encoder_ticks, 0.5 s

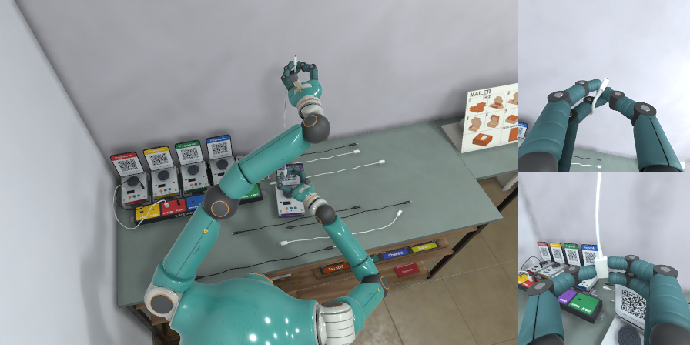R joints 51 41 -23 111 -134 24 -82, 609 -38 257, 69 72 4, 72 -69 0, 12, tips 0 -17 129, 12 12 130, -12 12 130. L joints 162 13 -93 31 -123 77 0, 605 -54 752, 96 28 1, 24 -85 46, 0, tips 0 5 144, 12 -11 147, -12 -1 145. Torso joints 438. Base. Camera -234 -90 1388, 59 10 -80, 16 -99 -1
2627,2510,1781,3305,519,2322,1118,12,0,-17,129,12,12,130,-12,12,130,3896,2201,984,2402,651,2928,2048,0,0,5,144,12,-11,147,-12,-1,145,438,0,0,2048

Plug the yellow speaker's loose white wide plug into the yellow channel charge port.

2628,2510,1782,3306,519,2323,1119,0,0,-12,127,12,8,128,-12,8,127,3871,2355,978,2728,611,3006,2201,1,0,-11,136,12,6,141,-12,7,140,438,0,0,2048
